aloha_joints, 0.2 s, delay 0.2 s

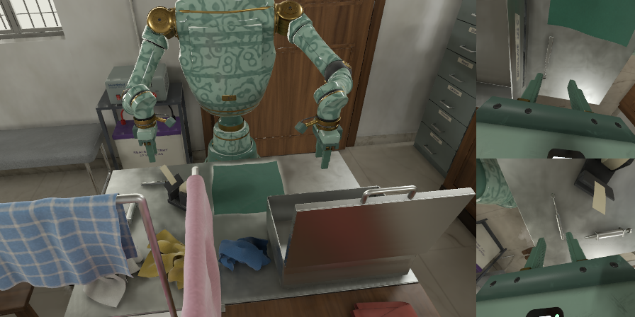R joints 33 26 -20 103 144 162 41, 455 -267 122, 1 0 -100, 100 7 1, 40. L joints 63 31 -46 71 100 -127 -16, 566 288 157, 0 0 -100, -100 -6 0, 50. Torso joints 375. Base. Camera 1381 25 769, -81 0 -59, 3 100 -3
[1.092, 0.548, -0.810, 1.240, 1.751, -2.224, -0.283, 0.45, 0.573, 0.461, -0.354, 1.799, 2.518, 2.822, 0.713, 0.36, 0.375, 0.000, 0.000, 0.000]

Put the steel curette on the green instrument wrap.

[1.163, 0.618, -0.903, 1.325, 1.843, -2.204, -0.223, 0.45, 0.608, 0.516, -0.386, 1.862, 2.552, 2.868, 0.741, 0.36, 0.336, 0.000, 0.000, 0.000]
